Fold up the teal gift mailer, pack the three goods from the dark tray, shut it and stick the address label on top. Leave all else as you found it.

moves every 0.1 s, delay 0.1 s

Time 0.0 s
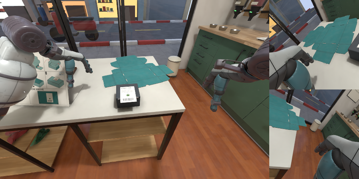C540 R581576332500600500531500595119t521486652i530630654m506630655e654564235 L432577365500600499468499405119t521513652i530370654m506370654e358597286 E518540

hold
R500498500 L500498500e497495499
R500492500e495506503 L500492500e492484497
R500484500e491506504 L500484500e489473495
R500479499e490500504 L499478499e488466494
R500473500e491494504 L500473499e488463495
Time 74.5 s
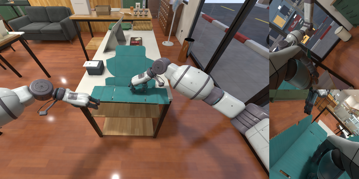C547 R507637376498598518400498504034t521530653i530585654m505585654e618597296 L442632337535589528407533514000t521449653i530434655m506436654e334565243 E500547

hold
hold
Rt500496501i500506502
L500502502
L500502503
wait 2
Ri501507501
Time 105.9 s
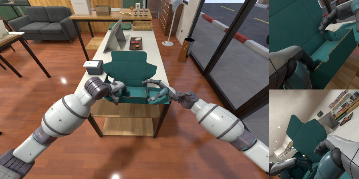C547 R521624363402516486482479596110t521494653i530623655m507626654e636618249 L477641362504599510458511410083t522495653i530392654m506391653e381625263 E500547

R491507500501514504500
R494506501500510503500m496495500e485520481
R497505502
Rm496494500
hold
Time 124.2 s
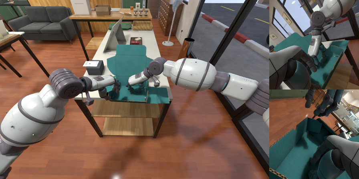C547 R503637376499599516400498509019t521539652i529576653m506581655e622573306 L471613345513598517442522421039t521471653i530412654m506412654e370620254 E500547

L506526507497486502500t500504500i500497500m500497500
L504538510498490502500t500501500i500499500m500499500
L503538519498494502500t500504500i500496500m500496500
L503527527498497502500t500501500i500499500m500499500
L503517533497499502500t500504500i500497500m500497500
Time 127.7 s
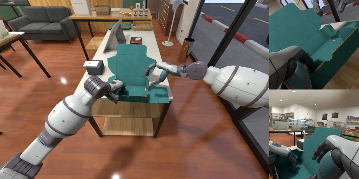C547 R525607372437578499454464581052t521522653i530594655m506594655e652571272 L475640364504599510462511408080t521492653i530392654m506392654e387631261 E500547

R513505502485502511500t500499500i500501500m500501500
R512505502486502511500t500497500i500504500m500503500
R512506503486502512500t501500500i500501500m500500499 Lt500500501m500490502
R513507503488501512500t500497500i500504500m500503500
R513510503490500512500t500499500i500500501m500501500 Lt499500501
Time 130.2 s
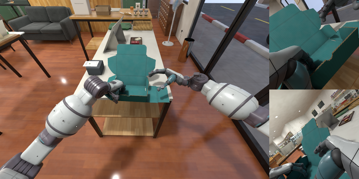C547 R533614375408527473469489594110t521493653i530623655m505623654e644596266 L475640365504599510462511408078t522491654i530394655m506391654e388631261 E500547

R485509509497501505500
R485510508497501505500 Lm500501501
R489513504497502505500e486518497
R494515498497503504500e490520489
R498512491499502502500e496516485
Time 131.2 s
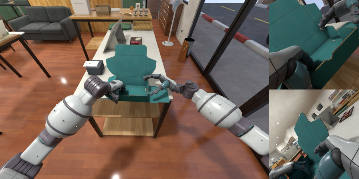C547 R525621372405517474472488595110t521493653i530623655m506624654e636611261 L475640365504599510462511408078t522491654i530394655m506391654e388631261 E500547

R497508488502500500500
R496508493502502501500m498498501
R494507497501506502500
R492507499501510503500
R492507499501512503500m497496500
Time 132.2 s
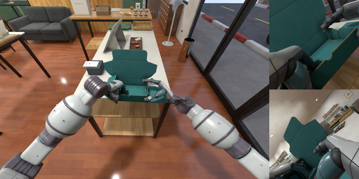C547 R519625366401512502499475597112t521491653i530623655m507624654e631625243 L475640365504599510462511408078t522491654i530394655m506391654e387631261 E500547

hold
Rt501504501m498498500 Li500497500m500501501
Rt501508502i500497501m499498500
Rt501510502i500495501m499497500 L501510500t500502500i500495500m500500501
L505502501i500494500
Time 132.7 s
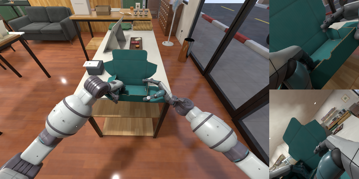C547 R518625366401511505502475597110t521492653i530622655m507624654e629626242 L475640365504599510462511408080t522492654i530393655m506390654e387631261 E500547

R500505502498501500500t500507501 L509493501t500500499i501497500m501502501
L508480500t500499500i500502500
R500504501t500503501i500501500 L504468498498501501500i500502500m500502500
Rt499502500 L499461496499503501500t500497500i500505500m500503500
Rt499501500i500502499m497498500 L496458495500506500500t500496500i500502500m500501499
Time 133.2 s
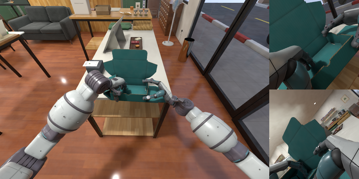C547 R518625366401512506503475597103t522497654i530618656m509623654e629626241 L478633364503600507461508408081t522492653i530390655m506392655e390629267 E500547

L492454495500512499500t500487499i500508500m500504499
L488453496500518499500t500499500i500502500m500503500
L484458498501520500500t500498500i500505500m500505500
Rt499500500 L481467500502520499500t500498500m500501500
Rt499499500i500501500 L476480503503520498500t500487499i500508500m500502500
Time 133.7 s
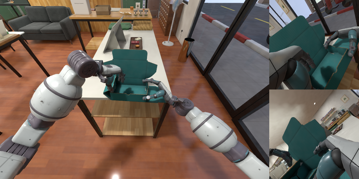C547 R518625366401512506503475597104t522497654i530620655m509623654e629626241 L474610362505600508441509420069t522486653i530396655m506397654e383618275 E500547

L471490507504520498500t500498500i500502500m500503500
Rt499499500i500501500 L469495508505520498500t500501500m500501500
L470495508505520498500t500498500i500503500m500502500
Rt500502500 L471495508505519498500t500499500i500502500
Rt500505500i500498500 L473496509504519498500t500498500i500505500m500505500
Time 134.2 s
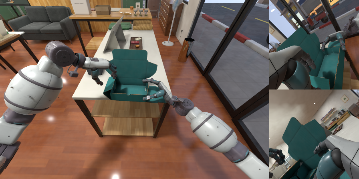C547 R518625366401512506503475597109t522494654i530621655m508623654e629626241 L460603364511598513417517446060t522481653i530401655m506400654e371610271 E500547

Rt499505501m497497501 L478499509504519496500
L484503509505518495500t500499500i500503500m500505500
Rt499502500 L494511508505517493500t500498500i500502500m499500500
Rt499501500i500501500m497497500 L502516508505517491500t500492499i500505499m500501499
L506518508505517490500t500499500i500501500m500502500
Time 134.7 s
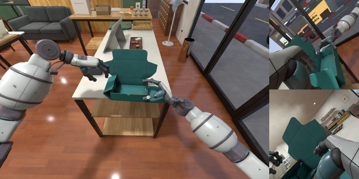C547 R518625366401512506503475597105t522496654i530619655m508623654e629626241 L451603369524595517406528478052t522478653i530407655m506406654e369609270 E500547

Rt499500500i500502500m497498500 L506518508505516490500t500499500i500502500m500501500
L504519508504516490500t500495499i500505499m500503500
Rt499500500 L500522508503515490500t500500501i500501500m500502500
L492528509501513489500t500499500i500501500m500501500
L486531509500510489500t500503501i500497501m500501501
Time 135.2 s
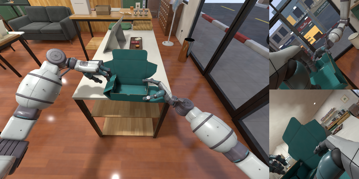C547 R518625366401512506503475597107t522495654i530622655m509623654e629626241 L454612372547587515412546508042t522472652i530412654m506408654e378616273 E500547

L490521506500505493500t500502500
hold
L500501500499500500500
hold
L500501501
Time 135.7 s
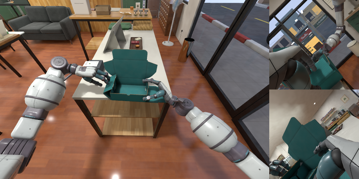C547 R518625366401512506503475597108t522494654i530622655m508623654e629626241 L450620374557581510418556516046t521475653i530409655m506409655e383619274 E500547

Rt500502500 L502502502500500501500
Ri500499500 L511505503500500503500
L520508503500500504500
L526505501501499506500
Rt499501500i500501500 L527501500501499508500
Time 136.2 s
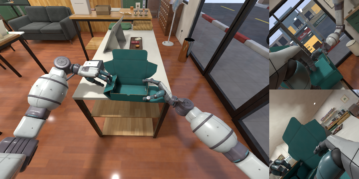C547 R518625366401512506503475597108t522494653i530621655m509624654e629626241 L455622375555583510417553516046t521476653i530409655m506409655e384619275 E500547

L525499500501498510500
Rt499501500 L520501501501498511500t500499500i500501500m500501500
L513503502501498511500t500498500
L508503502501498510500t500499500
Rt499501500 L505504502501498509500t500495500i500503500m500502500
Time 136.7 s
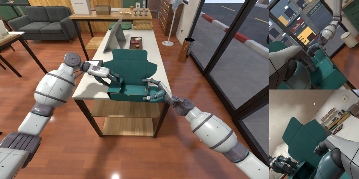C547 R518625366401512506503475597109t522494653i530622655m509624654e629627241 L465623375539591513408537515046t522476653i530410655m506410655e385617279 E500547

L504504501501498508500t500491499i500505499m500503499
L504504501501498508500t501487498i500508499m500504499
L505503501501499508500t500490498i500505499m500502499
L503502501500499505500t500494499i500504499m500503499
Lt499498500i500501500m500502500
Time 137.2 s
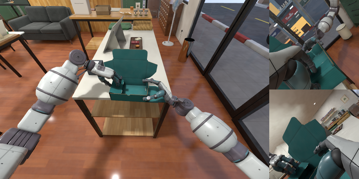C547 R518625366401512506503475597109t522494653i530622655m509624654e629626241 L466624376524596515403522512032t522468652i530416654m506413654e385614281 E500547

L500501501t499501500
Lt499501501i500499501
hold
Lt500501500
hold
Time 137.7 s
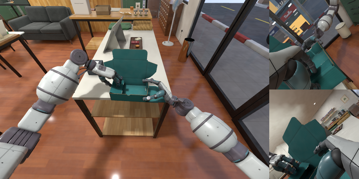C547 R518625366401512506503475597109t522494653i530622655m509624654e629626241 L467625376522596515403521512033t521469653i530416654m506415654e385614282 E500547

L501505501500500503500
L502509501500499507500t500501501i500499500m500499501
L502512500501498508500t500502501i500498500m500498501
L501513500501498508500t500500501m500499500
L500514500501499507500
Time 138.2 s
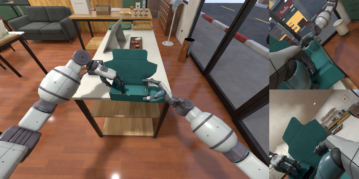C547 R518625366401512506503475597109t522494653i530622655m509624654e629626241 L467628376515598516401513510035t521470653i530415655m506414655e385613282 E500547

L500514501500499505500
L500514501500499503500
L499514501
L499513501
L499513502t500498499
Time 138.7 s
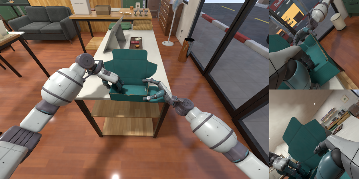C547 R518625366401512506503475597109t522494653i530622655m509624654e629626241 L466634376507598517401506509035t521470654i530414655m506414654e385614282 E500547

L498509502t500497499m500503500
L497505501t500495499i500502500m500501500
L495501501t501489498i500507498m500502499
L495501501t502481495i500513497m500505498
Lt502476492i500517495m500507497
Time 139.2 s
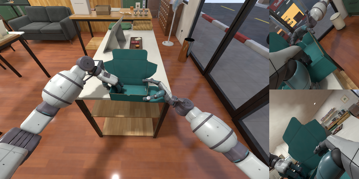C547 R518625366401512506503475597109t522494653i530622655m509624654e629626241 L465638376507598517401506509028t522464652i530415654m506416654e384615281 E500547

hold
Lt501485495i500509497m500505499
Li499509498
Lt501487496i499509498m500503500
Lt502486495i499511497m500504500
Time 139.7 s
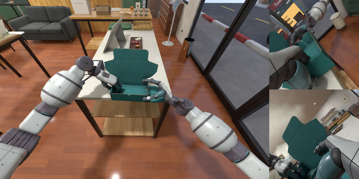C547 R518625366401512506503475597109t522494653i530622655m509624654e629626241 L464638376507598517401505509005t523450649i530426652m506424651e384615280 E500547

Lt502485495i500511497m500504500
Lt502484494i500512496m500505499
Lt502483494i500513496
Lm500505499
L502500500500500501500t502482494
L502502501500500504500t502481493i500513495m501506498
L502503501500499506500i500514496
L502503501501499507500
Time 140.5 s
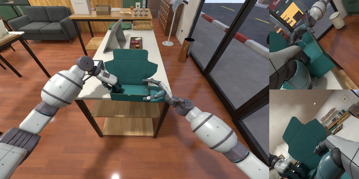C547 R518625366401512506503475597109t522494653i530622655m508624654e629626241 L464638376505598517400503509004t522451651i530427653m506426653e384614281 E500547

L502505500501499507500
L502507500500499508500
L501508501500499507500
Lt502478491m500505498
hold
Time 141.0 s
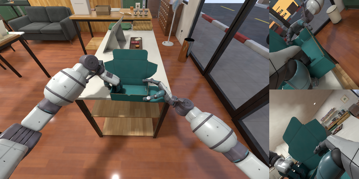C547 R518625367401512506503475597109t521494653i530622655m508624654e629627241 L464638376493598518401492506004t522453652i530428653m506428652e385612284 E500547

L499509501500500502500
hold
hold
R499492501498499500500
R498481501498498498500
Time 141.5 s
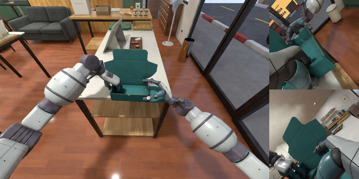C547 R518625367401512506503475597109t521494653i530622655m508624654e629627241 L465638376492598518401491506004t522453652i530428653m506428652e385612284 E500547

R499475503498494493500t500504501m499499501
R500478505498490488500t500510502i500495501m500498501e533448538
R502480507499487484500t501519502i499489502m500495500e526450538
R501483506500487484500t501519501i499488502m500494500e518456534
R500485504505490485500t500493498i500505498m500501499e511467525
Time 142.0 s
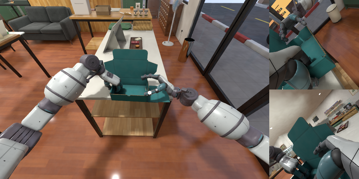C547 R518615367404526493487478597094t521504655i530617656m506620655e641608255 L464638376492598518401491506004t522453652i530428653m506428652e385612284 E500547

R497489500511492487500t499489498i500506498m500499500e506480516
R493492498515493488500t499492498i500502498m500496500
R492493498516494489500t500502499
R492493498516494490500t500505500i500496500m500495500
R493494497516494491500t500506500i500495500m500495500
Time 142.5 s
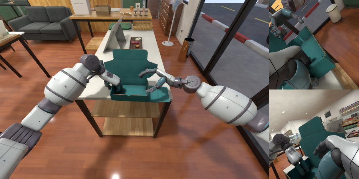C547 R516610366414550488468465588091t521503653i529615655m506614655e644598263 L465638376492598518401491506004t522453652i530428653m506428652e385612284 E500547

R492496497517495492500i500495500m500495500
R491498496518496493500t500505500i500495500m500495500
R490500496519497495500t500503500i500495500m500495500
R490500497519497496500t500504500i500495500m500495500e494511496
R490501497519497496500i500495500
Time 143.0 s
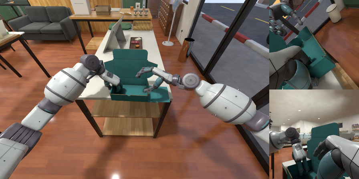C547 R513608364423563500455445570077t521510653i529608655m506607655e643600264 L465638376492598518401491506004t522453652i530428653m506428652e385612284 E500547

R491501497519497495500t500506500
R491502496519497495500t500501500i501499500m500499500
R490502497519497496500t500503500i501497500m500496500
R490502497519496496500t500503500i500497500m500498500
R490502496519496496500t500510499i500493499m500497499
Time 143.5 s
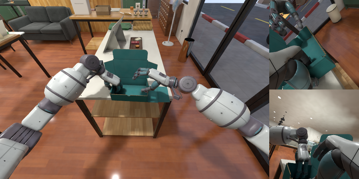C547 R508609363428566519446429545068t521515653i530603655m506603655e638608261 L465638376492598518401491506004t522453652i530428653m506428652e385612284 E500547

R491502497519497496500t500501500i500498500m500498500e490515495
R491503497518497496500t500502500i500496500m500495500e490514495
R491502497518497495500t500502500m500498500e487516494
R490502496519497495500t501510499i500493499m500498499e485518494
R488503496519497495500t500501500i500498500m500498500e486515496
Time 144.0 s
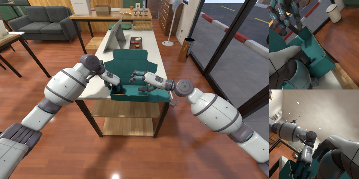C547 R503609361431562537438423516056t521520653i530596654m506597654e632617258 L464638376492598518401491506004t522453652i530428653m506428652e385612284 E500547

R485503497517496494500t500500501i500499500m500499500
R477503497514494491500t500507500i500494500m500496500
R469504497511493488500t500501500i500498500m500498500
R466505497509492486500t500503500i500496500m500496500
R467504498509492486500t499501500i500497500m500496500
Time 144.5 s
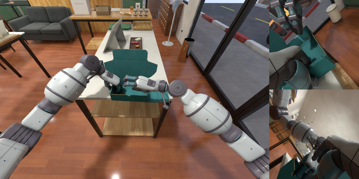C547 R493610359436559549428432488044t522528653i530590654m506594654e625620262 L464638376492598518401491506004t522453652i530428653m506428652e385612284 E500547

R467504498509492486500t500503500m500496500
R467504498509493486500t500503500i500497500m500496500
R467504498509493486500t500503500i500497500m500496500e483487535
R469504499509493486500t500503500i500497500m500496500
R473503501507494490500t500503500i500497500m500496500
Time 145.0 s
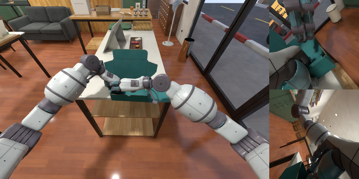C547 R476613358445566552416456468037t522530653i530586654m506588654e618614280 L465638376492598518401491506004t522453652i530428653m506428652e385612284 E500547

R478503503504496494500t500503500i500497500m500496500
R482504504t500503500i500497500m500496500
R485504505t500503500i500497500m500496500
R485504506t500504500i500497500m500496500
R486503506i500497500m500496500
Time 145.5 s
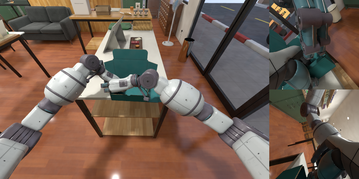C547 R466614359449567553415467460028t522534653i530581654m506583654e609613289 L465638376492598518401491506004t522453652i530429653m506428652e385612284 E500547

R491502504t499504500i500497500m500496500
Rt500501500i500500501m499500500
R500501501t500509498i500495499m500498499
Rt500501500i500498500m500499500
R499502501t500504499i500497499 Lt502481493i500511496m500504499
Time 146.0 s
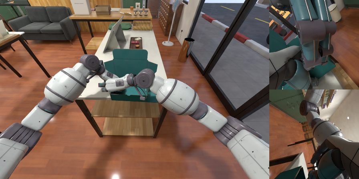C547 R462615360449567553415467460018t522540653i530578655m506578654e605613291 L465638376492598518401491506004t522453652i530429653m506428652e385612284 E500547

R499506502t500497501i500501501m500501501 L499508501t501485495i500508497m500502500
R499511502t500501500i500499500m500501500 Lt501488496i500506498m500501500
R499512501t500505499i500496499m500498499 Lt500490497i500505499
R499511501t500499500i500501500m500499500 L499507500t500491497i500503499m500500499
R500510501t500497501i500502501 Lt500492497m500499500
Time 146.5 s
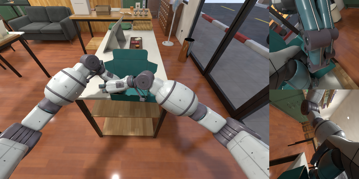C547 R461618360449567553415467460013t521543652i530574654m506577654e605614290 L465638376492598518401491506005t522453652i530429653m506428653e385612284 E500547

R501511501t501494502 Lt500493498i500502499
R501510501t502492502
Rt504490503 Lt500494498i500502500
Rt506488503 Lm500501500
Rt508486504
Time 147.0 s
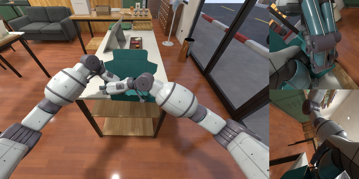C547 R461620360449567554415467459010t517546651i530576655m506577654e605615289 L465638376492598518401490506006t522454652i529428653m506427653e385612284 E500547

R500508503t509485504 L499507501i500501500
R501510503t510484504
R503513503t510483504
R504515503t511482504
R504517503t513481504
R504517503t514479505
Rt516477505
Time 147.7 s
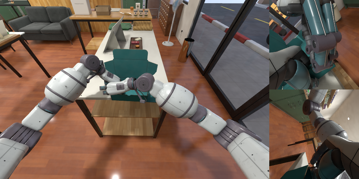C547 R462620360448566554415467459009t515547650i530576655m506577654e606616289 L465638377492598518401490506006t522454652i529428653m506427653e385612285 E500547

Rt517475506
Rt518473506
R503514503t520471506 Lt501492498i500503500
R503507504t521470505 Lt502483494i500508497m500504498
R503499504t522469505 Lt503477491i500512496m500507497
R503493504t522469504 L499505501i500513495
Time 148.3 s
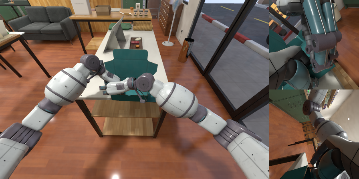C547 R462619360448566554415467459012t519544652i530576655m506577654e606616289 L465638376492598518401490506005t522452652i529428653m506427653e385612285 E500547

R504490503t520472503 L498502501t502478491
R503495502 L498500502i500514495
R503500501t514480501 L498499502i500515495
Rt494508499 L499498501
Rt483520498
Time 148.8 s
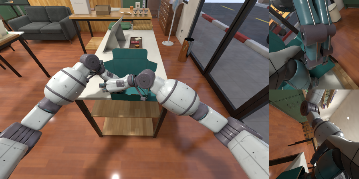C547 R462615360449567553415467460040t541516656i530576655m506577654e606614289 L464638376491598518401490506004t523452652i529428653m506428653e385612284 E500547

R500500500t483521498
hold
hold
hold
hold
hold
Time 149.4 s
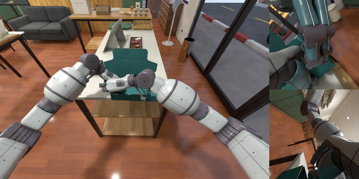C547 R462615360449567553415467460018t522539654i530576655m506577654e606613290 L464637376491598518401490506004t523452652i530428653m506428653e385611284 E500547

hold
R500500499 L500501499
R500500498 L500500498
hold
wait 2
R501501500 L500502500t501480492i500513495
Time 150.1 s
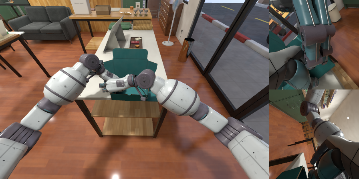C547 R462615360449567553415467460017t522539654i530576655m506577654e606614290 L464637376491598518401490506004t523452652i530428654m506428653e384612284 E500547

R501502500 L500504500t501482493i500511496m500505498
R501503500 L500504500t500484494i500510496m500504498
R501503500 L500504500t500485495i500509497
Lt500486495i500508497
Lt500487495i500507498m501503499
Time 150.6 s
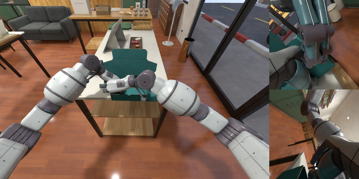C547 R463616360449567553415467460017t522539654i530576655m506577654e606614289 L464638376491598518401490506004t522453652i530428653m506428653e384612284 E500547

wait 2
R500505501 Lt500488496
R500509501
R500511500 Li500506498
R500510500
R500511500t500501500
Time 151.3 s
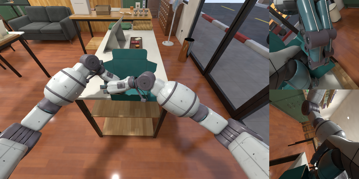C547 R463619360449567553415467460017t521539653i530576655m506577654e606615288 L464638376491598518401490506005t522453652i530428653m506428653e384612284 E500547

R500512501t502500500 Lm500502499
R499511501
Rt506497501
Rt508495502
Rt509495502
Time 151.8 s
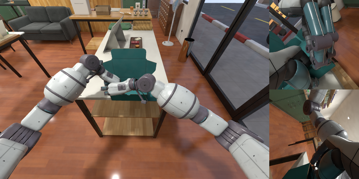C547 R463621360449567554415467460013t516543652i530576655m506577654e606616287 L464638376491598518401490506005t522453652i530428653m506428653e384612284 E500547

R498504501t510494502
R499496501t511494502
R499487501t512494502
R499485501500498503500
R499488500500496506500t500501500
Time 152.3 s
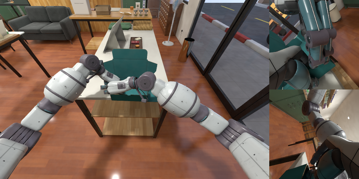C547 R463617359449567553415467460020t527537654i530576655m506577654e607615288 L464638376491598518401490506005t522453652i530428653m506428653e384612284 E500547

R499496500500495509500t495503499e500505494
R498499501501494510500t494503499
R498502502501494511500
R497503501501494511500t498501500
R498506501501496507500
